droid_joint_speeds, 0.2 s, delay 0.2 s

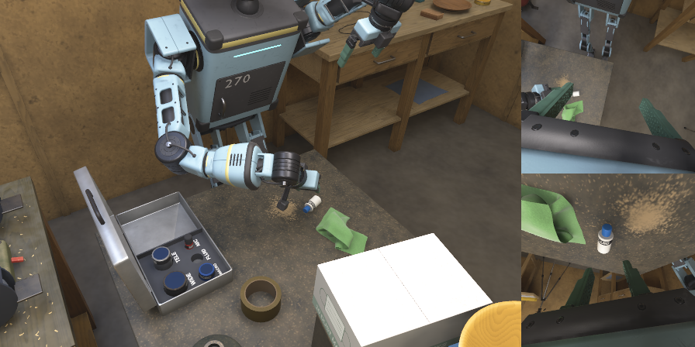R joints 84 24 -62 78 97 -83 95, 517 -43 96, -25 57 -78, -78 -60 -18, 48. L joints 153 17 -114 65 -33 115 -132, 464 134 443, -42 -1 -91, -1 100 -1, 110. Torso joints 437. Base. Camera 1238 -627 930, -66 39 -65, 51 86 0

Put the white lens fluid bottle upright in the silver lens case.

[-0.12, 0.04, 0.12, -0.06, 0.16, 0.10, 0.32, 0.56, 0.00, 0.00, 0.00, 0.00, 0.00, 0.00, 0.00, 0.00, 0.000, 0.000, 0.000, 0.00]
